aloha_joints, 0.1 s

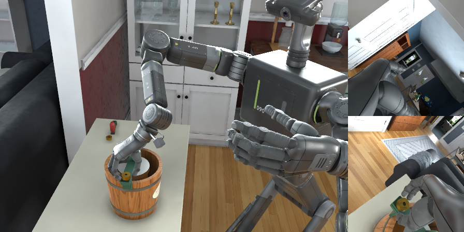R joints 107 32 -123 104 57 -65 101, 529 -161 240, 0 -1 -100, 95 -30 0, 37, tips 15 21 124, 24 73 125, 6 73 125, -10 40 66, -21 39 60. L joints 52 38 13 101 84 -64 72, 505 303 679, 25 -96 16, -96 -27 -11, 96, tips 15 12 123, 21 -106 124, 4 -106 125, -13 -107 122, -28 -104 102. Torso joints 335. Base. Camera 898 631 964, -49 -71 -50, -83 55 4
[0.911, 0.658, 0.224, 1.755, 1.463, -1.119, 1.261, 1.00, 0.015, 0.012, 0.123, 0.021, -0.106, 0.124, 0.004, -0.106, 0.125, -0.013, -0.107, 0.122, -0.028, -0.104, 0.102, 1.871, 0.566, -2.145, 1.815, 1.000, -1.143, 1.766, 0.38, 0.015, 0.021, 0.124, 0.024, 0.073, 0.125, 0.006, 0.073, 0.125, -0.010, 0.040, 0.066, -0.021, 0.039, 0.060, 0.335, 0.000, 0.000, 0.000]

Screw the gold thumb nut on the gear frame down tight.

[0.910, 0.658, 0.225, 1.756, 1.463, -1.119, 1.262, 1.00, 0.015, 0.012, 0.123, 0.021, -0.106, 0.124, 0.004, -0.106, 0.125, -0.013, -0.107, 0.122, -0.028, -0.104, 0.102, 1.871, 0.565, -2.144, 1.816, 1.001, -1.147, 1.771, 0.35, 0.015, 0.024, 0.124, 0.024, 0.070, 0.125, 0.006, 0.071, 0.126, -0.010, 0.040, 0.066, -0.022, 0.039, 0.059, 0.335, 0.000, 0.000, 0.000]
